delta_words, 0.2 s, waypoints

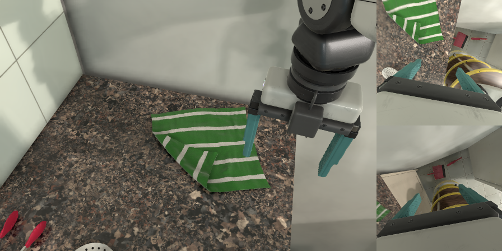R 574 413 351, 0 100 0, 93 0 -37, 110. L 151 402 286, 0 100 0, 95 0 -32, 102. Camera 1537, 1 76 65, 100 -1 0

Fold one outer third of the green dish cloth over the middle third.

R down 1 away 1 L left 21 down 15 away 28 ccw 8 close 40
